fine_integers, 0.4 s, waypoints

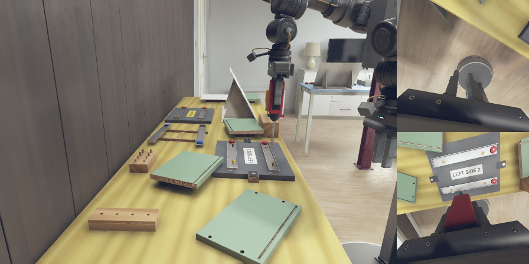R 510 -94 229, 0 -1 -100, -29 -96 1, 42. L 387 217 132, 0 0 -100, -9 -100 0, 20. Base. Camera 952 724 396, -21 -93 -30, -98 22 0
51014,-9359,22919,30998,-4661,-62,4188,38652,21664,13212,-31362,1431,-18,1971,0,0,0

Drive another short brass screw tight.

52646,-4176,20880,31026,-4882,71,3218,38596,21634,13256,-31370,1423,-42,1971,-14,0,-1
